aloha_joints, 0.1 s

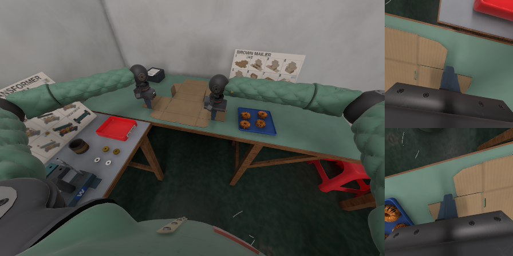R joints 84 28 -93 109 -98 86 -97, 687 22 41, 1 0 -100, 4 100 0, 0. L joints 68 67 -73 111 81 -89 40, 701 424 42, 0 0 -100, 3 100 0, 0. Torso joints 593. Base. Camera 137 21 551, 65 15 -74, 22 -98 0
[1.191, 1.177, -1.277, 1.931, 1.409, -1.560, 0.698, 0.00, 1.470, 0.494, -1.622, 1.898, -1.703, 1.502, -1.695, 0.00, 0.593, 0.000, 0.000, 0.000]

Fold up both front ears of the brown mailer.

[1.159, 1.176, -1.285, 1.922, 1.388, -1.529, 0.693, 0.00, 1.442, 0.491, -1.638, 1.890, -1.729, 1.483, -1.697, 0.00, 0.594, 0.000, 0.000, 0.000]
